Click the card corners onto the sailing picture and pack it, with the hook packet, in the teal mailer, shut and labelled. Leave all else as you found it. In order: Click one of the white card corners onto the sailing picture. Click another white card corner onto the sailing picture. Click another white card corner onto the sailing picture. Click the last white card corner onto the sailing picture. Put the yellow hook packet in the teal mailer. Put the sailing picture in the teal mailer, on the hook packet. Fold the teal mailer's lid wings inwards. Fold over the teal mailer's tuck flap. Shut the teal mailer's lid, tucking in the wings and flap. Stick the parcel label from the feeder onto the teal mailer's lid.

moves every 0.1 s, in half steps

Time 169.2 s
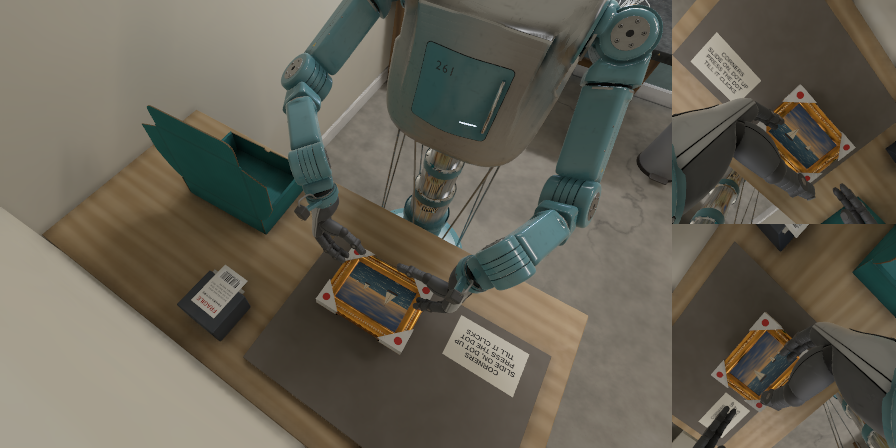C558 R507677342569551449454586524064t515507625i521586626m504586626e481637434 L537677323425551541459414532096t515512623i521396625m504393625e615651359

R507504493501502498500
L500500500
hold
hold
hold
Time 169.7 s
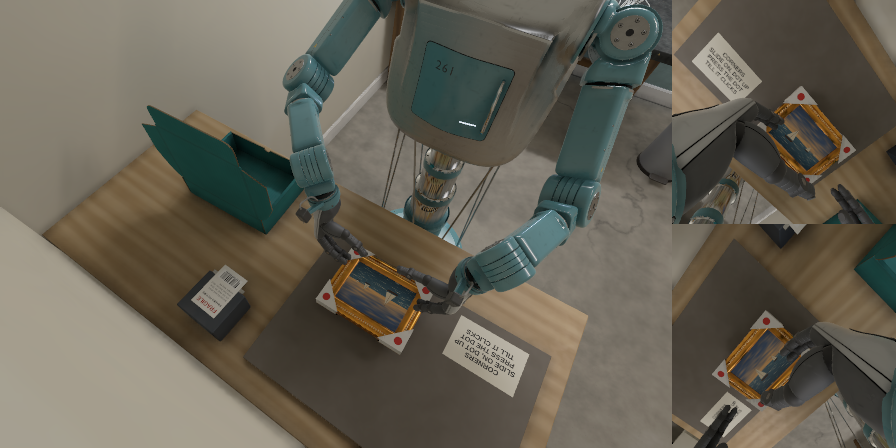C558 R507677342568551448454586524064t515507625i521586626m504586626e482637433 L537677323425552541459415532096t515512623i521396625m504393625e615651359

hold
L500498500
hold
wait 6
Lt500499501
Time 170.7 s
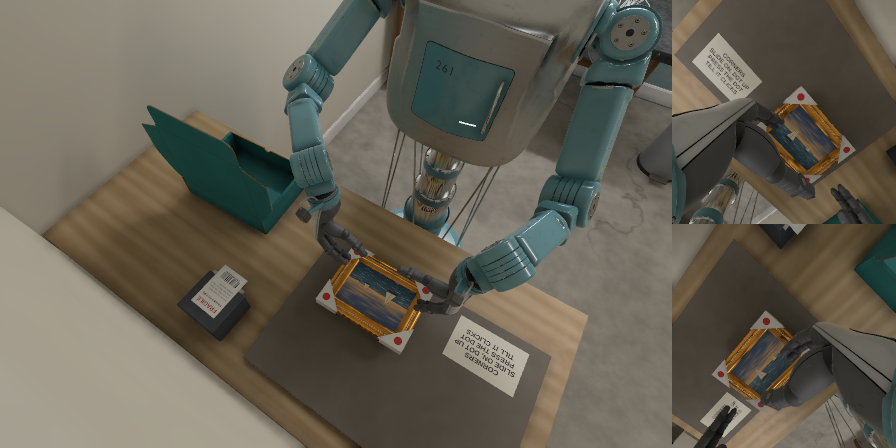C558 R507677342568551448454586524064t515507625i521586626m504586626e482637433 L537677322425552541459415532096t515512623i521396625m504393625e615651359

Lt513492503i501493497m500498500
Lt545464498i502480490m500487498
Lt560434481i504470482m500477494
Lt544412461i505465474m500465485
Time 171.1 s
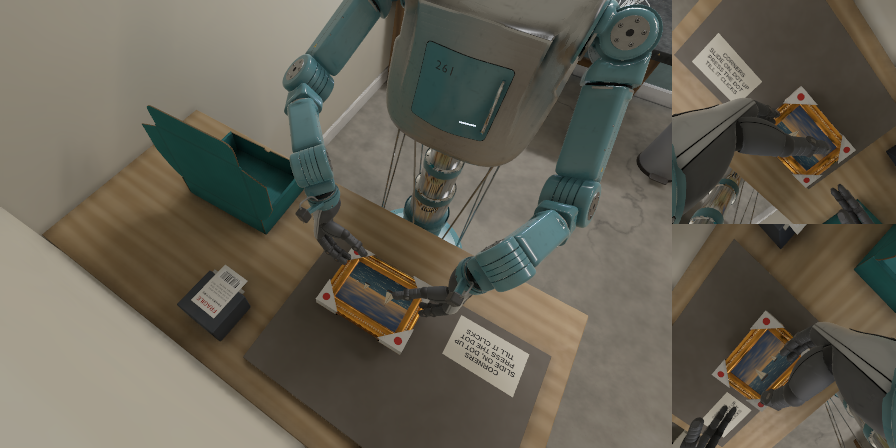C558 R507677342568551448454586524064t515507625i521586626m504586626e482637433 L537677323425552541459415532079t569469617i524374614m504376622e615651359

Lt503416453i504479483m500470483
Li502491490m500478484
Li501497496m500488489
Li500497496
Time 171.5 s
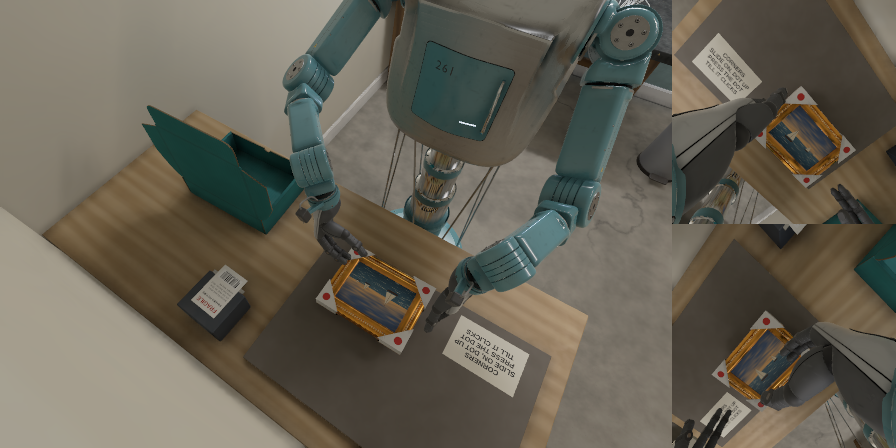C558 R507677342568551448454586524064t515507625i521586626m504586626e482637433 L537677323425552541459415532031t561400576i526360602m504348603e615651359

Lt494496498i500497496
Rt513507501i501508499m500503500 Lt495497499
Rt541529495i502526494m500517501 Li500497496
Rt555553479i504545483m500544493 Lt497499501
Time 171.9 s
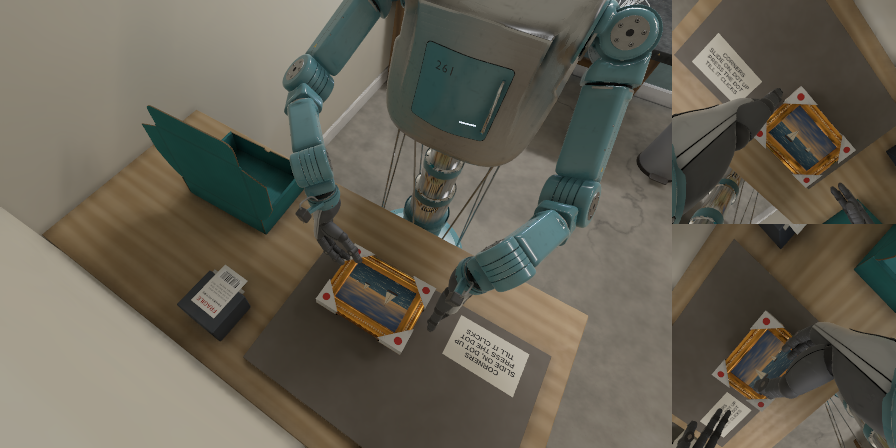C558 R507677342568551448454586524063t541521625i522602623m504596627e482637433 L537677323425552541459415532029t556397575i526360601m504347602e615651359

Rt542571461i505546475m500552485 Lt499499500
Rt502573453i504531478m500544481
Rt485550466i502515487m500523485
Rt483526481i501507493m500510491
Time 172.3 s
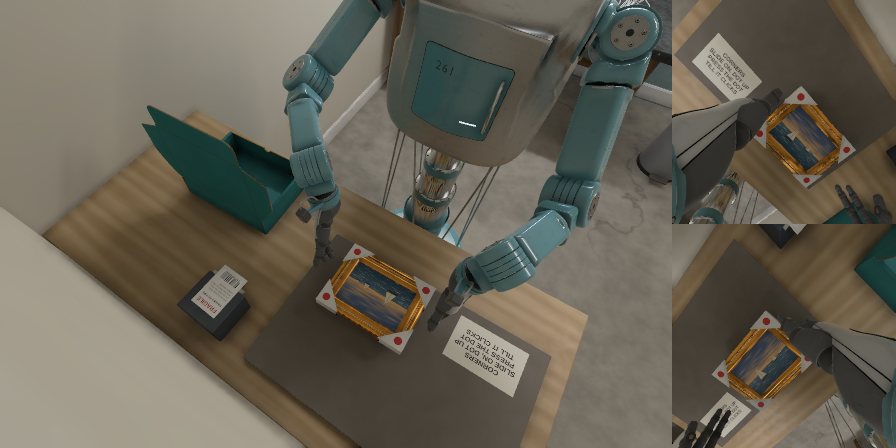C558 R507677342568551448454586524033t564595580i526641600m504647609e482637433 L537677323425552541459415532028t556396575i526360601m504347602e615651359

Rt495507494m500507493 Lt501500500
R500502500t496503499 L500502500
R502512497 L497514501
R503526495t497500502 L493526503
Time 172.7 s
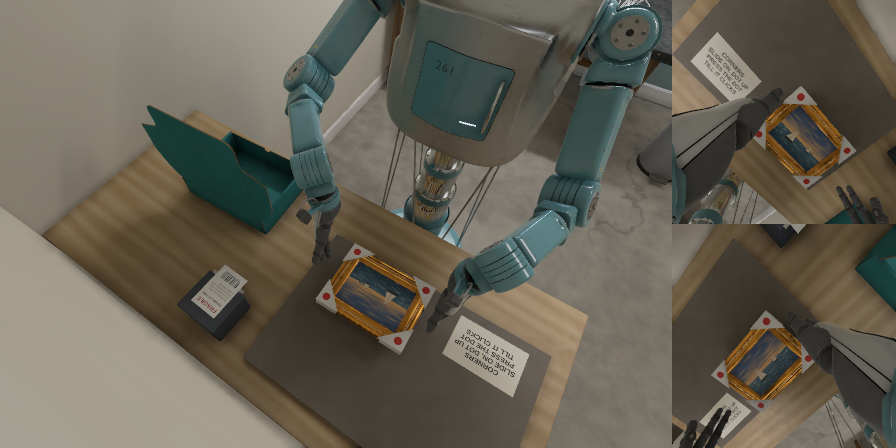C558 R507679342568551448454585524030t556604574i527644597m504654602e483638433 L537679323425552541459415532029t557397575i526360601m504347602e615651359

R506534495t499500500 L491534506502500501500t498499500
R508534496498500499500t501500500 L492534504
R505522496t500500499 L495522504
L499510502t500500499
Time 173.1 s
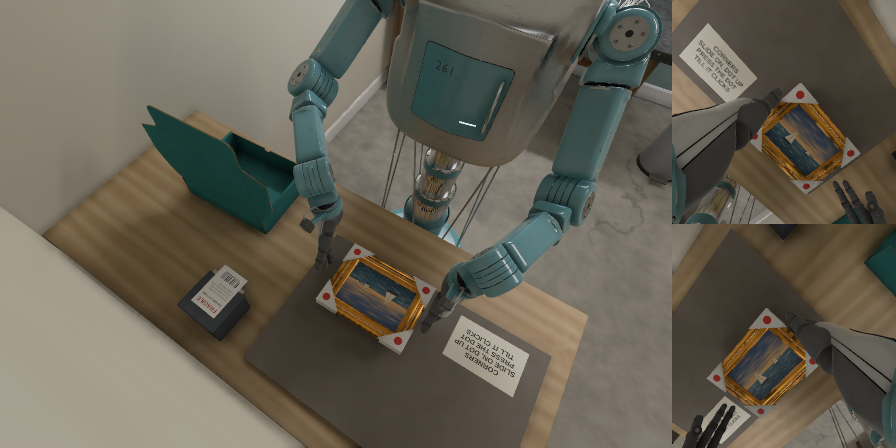C558 R508684341569551448455586524030t556604574i527644597m504654602e485640433 L536684323424551541459414531028t556396575i526359601m504347602e614652361

Lt501500500
R499500502 Lt501500500
Lt500500501
Lt499500500
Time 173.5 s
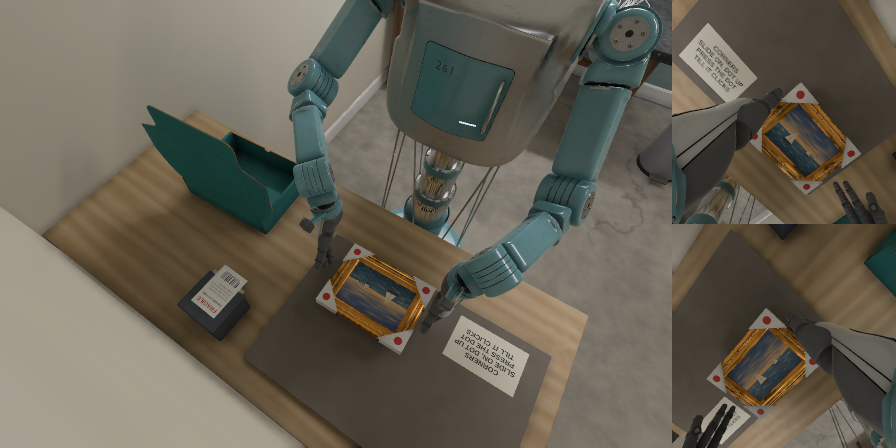C558 R508684341569551448455586524030t555604574i527644597m504654602e485640433 L536684324424551541459414531028t557396574i526359601m504347602e614652361

Lt501500500
Lt500500499
hold
Lt499500500
hold
R501506498 L500504500
